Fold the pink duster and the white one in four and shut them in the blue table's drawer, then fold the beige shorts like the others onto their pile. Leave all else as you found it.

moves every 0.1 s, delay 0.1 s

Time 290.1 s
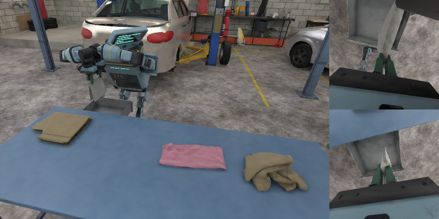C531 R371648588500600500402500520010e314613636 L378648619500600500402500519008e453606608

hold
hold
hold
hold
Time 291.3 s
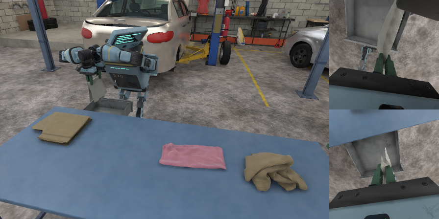C531 R369651589500600500402500520010e312614636 L376651620500600500402500519008e451607608

R487524507 L487523507
R487526507 L487526507
R488527507500501500500 L488527506
R489527506 L489527506
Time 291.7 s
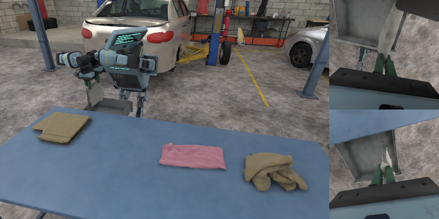C531 R363663592500600500402500520010e303621639 L369663623500600500402500520008e445614607

R489528505 L490528505e490510501
R490528504 L490528505
R492528504 L491527504
R493524503 L493524503
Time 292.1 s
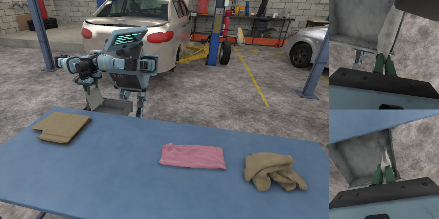C531 R359675593500600500402500520010e298627641 L365675624500600500402500520008e440619608

R495520502 L495520502
R497513501 L497513501
R498508501 L499508501
R499506500 L500505501
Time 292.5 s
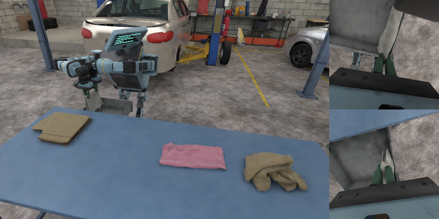C531 R357681594500600500402500520010e297631642 L363681625500600500402500520008e438623607

R500506500 L500506500
R501508500 L501508500
R502511500 L502511500
R505514499e503502497 L505514499
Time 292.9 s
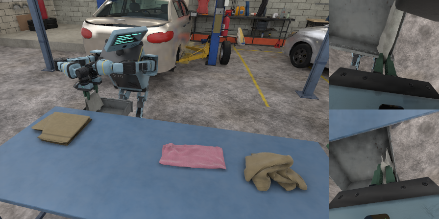C531 R357684594500600500402500520010e297632642 L364684625500600500402500520008e438624607

R508515498 L508516498
R512515496 L512515497500500501500
R515515496500500501500 L515514496500500502500
R516514496501500503500 L516514496501500503500
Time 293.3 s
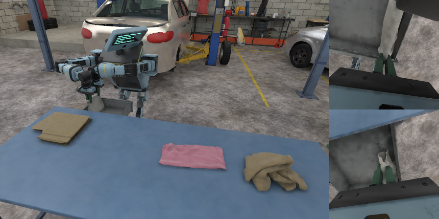C531 R361691593500600500402500520010e299634640 L368691624499600500402499520008e441627605

R515513496501500504500 L515513496501500503500e519505491
R515513496501500504500 L515513496501500504500e519503492
R514512496501500505500 L514512496501500504500
R513511496501500506500 L513511496502500505500
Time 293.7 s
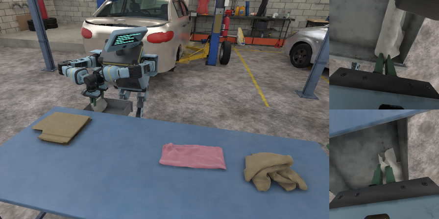C531 R368697592494600501402494520010e306636635 L374697623494600501402494520008e450629601

R512511496501500506500 L512511497502500507500
R511511497502500507500 L512511497502500507500
R511511497502500507500 L511511497502500507500
R510510497502500507500 L511511497502500507500
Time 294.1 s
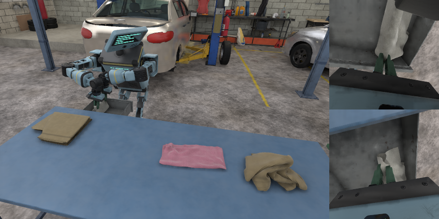C531 R374702590483598503404483520010e318638628 L380702621483598504404482520007e463634598

R509510498502500507500 L510510498502500507500
R510510497501500507500 L509510498502500507500
R509510497501500507500 L509510498502500507500
R509509498502500507500 L510509497502500507500
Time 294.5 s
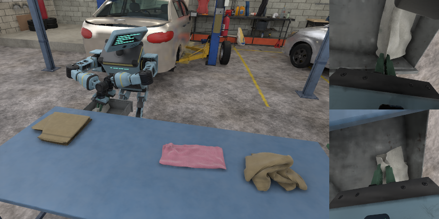C531 R378706589474596505406473520010e325639626 L384706621473596506406473520005e470638597

R509508498502500507500 L509509497502500507500
R509508498502500507500 L508509498502500507500
R508509498502499507500 L508509498502500507500
R508508498502499507500 L508508498502500507500
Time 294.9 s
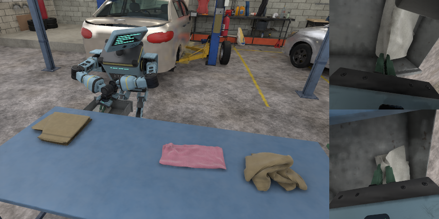C531 R382710589462592508410461519010e338642623 L388710620462592508410461519005e483645597

R507508498501500507500 L508507498501500507500
R506506498501500506500 L506506499501500506500
R505504499501500505500 L505505499501500504500e513503502
R503503499 L503504499501499503500
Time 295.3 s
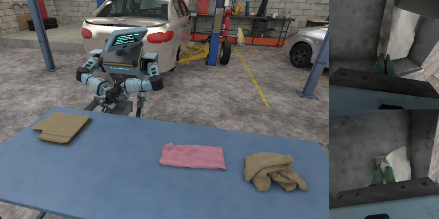C531 R385713588454588509414453518010e346644622 L391713619454588509414453518005e490649599

R502502499500500501500
L501501500
hold
hold
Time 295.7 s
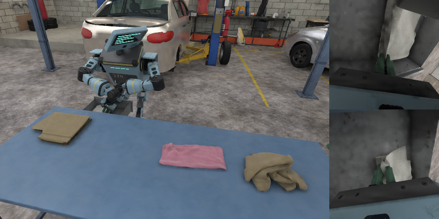C531 R385713588453588509414452518010e348644622 L392713619453588509414452517005e492649599

hold
R499498500 L499498500500501499500
R498496500500500498500 L498495501500501498500
R496492501499500496500 L496491501499500496500
R495487502498500494500 L494488501498500494500
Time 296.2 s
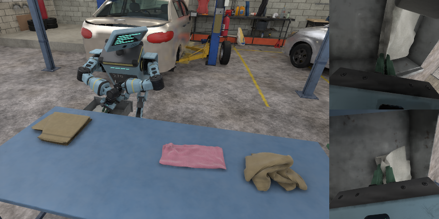C531 R385712588455589509413454518010e347644622 L391712619455589510413454518005e491648599

R493481502498500492500 L492482502498500492500
R492478502498500490500 L492478502498500490500
R491476503498500489500 L491475503497500489500
R490473502498501489500 L491473503497500489500
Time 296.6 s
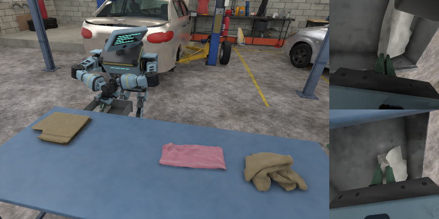C531 R381702589468595506407468519010e332637624 L387702620469595507407468519005e478638597

R490472502497501490500 L490471502497500490500e471470504
R490471502497500490500 L490471502497500490500
R490470502498500490500 L490469502497500490500
R490469501498500490500 L490469501498500490500
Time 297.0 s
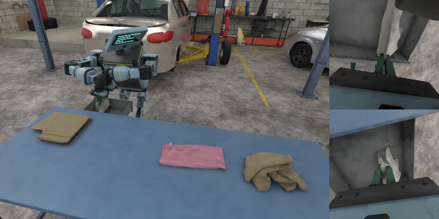C531 R377691589482598503404481520010e322633627 L383691621482598503404481520005e469629598

R492468500498500491500e480486512 L491468500498500491500
R493468500498500493500e485485511 L492469500498500493500e488488505
R493468499499500495500 L493468498499500495500e486481509
R493468497500500496500 L493468497499500496500e489477510
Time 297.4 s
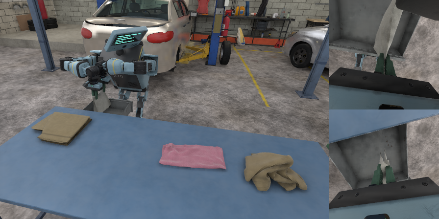C531 R373677589494600501402494520010e313628632 L380678620493600502402493520005e459621601

R493468495500500497500 L493468496499500497500e490479510
R494468494499500498500 L493468495499500497500
R494468494499500498500 L493468493499500497500
R493468494499500498500 L493469493
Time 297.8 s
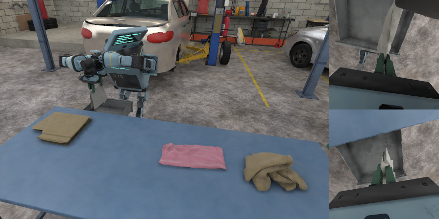C531 R370662587499600500402499520010e312621634 L377662618499600500402499520005e453611606

R492470492 L492470493
R492472491 L492471492500500499500
R493476492500500500500 L493476492
R494481493 L494482492
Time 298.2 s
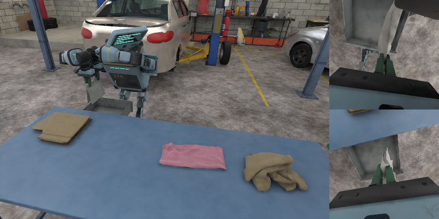C531 R367649583500600500402500520010e314616635 L373649614500600500402500520004e449606609

R496487495 L496487495
R498492496 L498492497
R499497498 L499497498
hold
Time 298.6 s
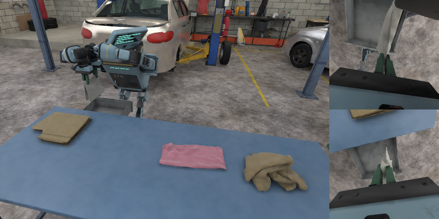C531 R366646582500600500402500520010e315614635 L372645613500600500402500520004e448605610

L500500500
R500500500
hold
hold
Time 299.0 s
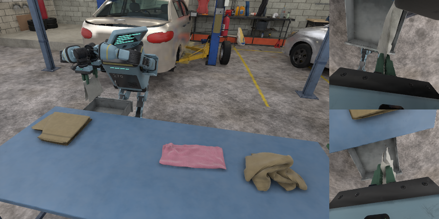C531 R366646582500600500402500520010e315614635 L372645613500600500402500520004e448605610

B500502500
B500506500
B501510500
B501513500
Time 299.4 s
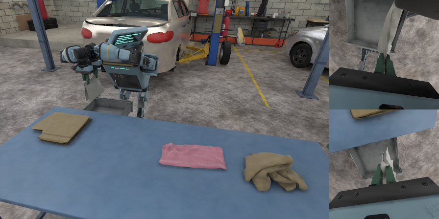C531 R368645581500600500402500520010e317614634 L374645612500600500402500520004e450605609

B501517499
B502520499
B502523499
B502526500
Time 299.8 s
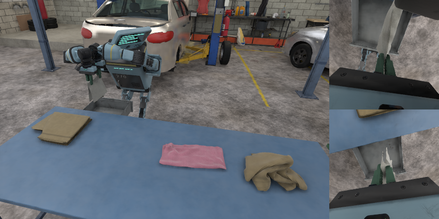C531 R376646579500600500402500520010e325614632 L382645610500600500402500520004e458605607

B502529500
B502531499
B502533499
B503535499
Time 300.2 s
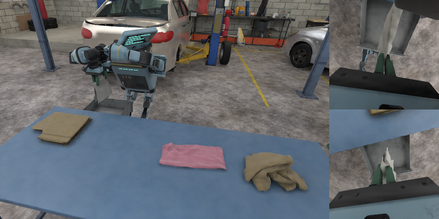C531 R388646575500600500402500521010e338614629 L395645607500600500402500520004e471605603

B503536499
B503538499
B503539499
B503539499
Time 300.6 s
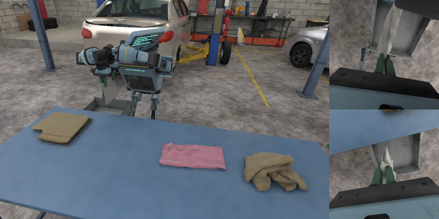C531 R404646571500600500402500521010e353614625 L410645602500600500402500521004e486605599

B503539499
B503538499
B503537499
B502536499
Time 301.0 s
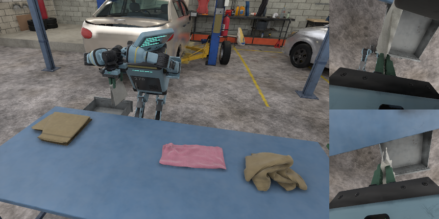C531 R420646566500600500402500521010e369614620 L426645597500600500402500521004e502605594

B502535500
B502534500
B503532499
B503529499
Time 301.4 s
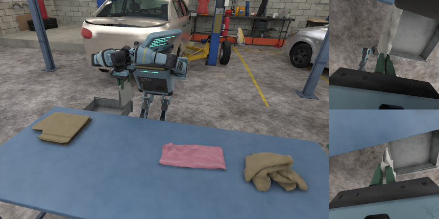C531 R432645563500600500402500521010e380614617 L439645594500600500402500521004e513605591

B502526499
B501523499
B501520500
B501517500
